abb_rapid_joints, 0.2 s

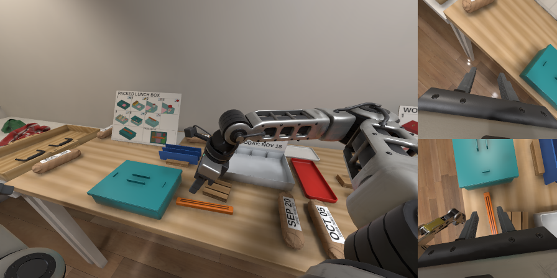R joints 98 70 -94 133 -94 65 19, 383 -177 972, 31 33 -89, 72 -69 0, 42. L joints 60 -18 35 92 -23 -110 134, 587 266 1010, 52 -15 -84, -27 -96 0, 49. Torso joints 385. Base. Camera 116 -49 1284, 73 -47 -49, -54 -84 0
T_ROB_R: MoveAbsJ [98.0,69.6,-94.3,133.2,-94.3,64.8,19.4], vmax, fine, tool0;
T_ROB_R: g_MoveTo 41.8;
T_ROB_L: MoveAbsJ [60.3,-17.9,35.3,91.6,-23.4,-109.5,133.6], vmax, fine, tool0;
T_ROB_L: g_MoveTo 48.7;
Set_torso [385.2];
Set_base [0.0,0.0,0.0];

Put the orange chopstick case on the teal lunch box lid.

T_ROB_R: MoveAbsJ [93.7,71.5,-96.5,134.3,-99.7,61.3,19.1], vmax, fine, tool0;
T_ROB_R: g_MoveTo 28.8;
Set_base [0.1,0.1,0.0];
